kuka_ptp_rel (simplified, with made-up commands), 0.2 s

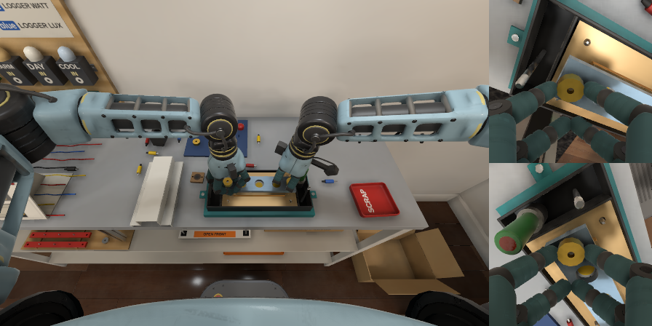R joints 103 43 -114 119 -91 67 102, 407 -113 887, 5 9 -99, -89 46 0, 22, tips 18 -18 131, 19 20 131, -19 8 127, -19 -7 127. L joints 91 28 -101 108 -86 78 15, 382 38 887, -10 -5 -99, 43 -90 0, 22, tips 19 19 130, 19 -19 131, -19 -6 127, -19 7 127. Torso joints 674. Base. Head 0 55. Camera 126 0 1363, 57 0 -82, 0 -100 0

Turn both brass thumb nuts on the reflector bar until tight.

R: PTP_REL {A1 -0.64, A2 0.46, A3 0.60, A4 0.00, A5 1.54, A6 0.24, A7 -20.22}
R: GRIP(28.2)
R: SET_thumb({thumb_x 0.5, thumb_y -4.5, thumb_z 0.2})
R: SET_index({index_x 0.0, index_y 5.7, index_z 0.1})
R: SET_middle({middle_x 0.0, middle_y 4.2, middle_z 0.3})
R: SET_ring({ring_x 0.0, ring_y -4.2, ring_z 0.3})
L: PTP_REL {A1 0.12, A2 0.40, A3 -0.17, A4 0.49, A5 -0.86, A6 -1.97, A7 19.05}
L: GRIP(26.4)
L: SET_thumb({thumb_x 0.0, thumb_y 2.9, thumb_z 0.2})
L: SET_index({index_x 0.0, index_y -3.8, index_z 1.0})
L: SET_middle({middle_x 0.0, middle_y -2.7, middle_z 0.2})
L: SET_ring({ring_x 0.0, ring_y 2.6, ring_z 0.2})
SET_torso({t1 1.4})
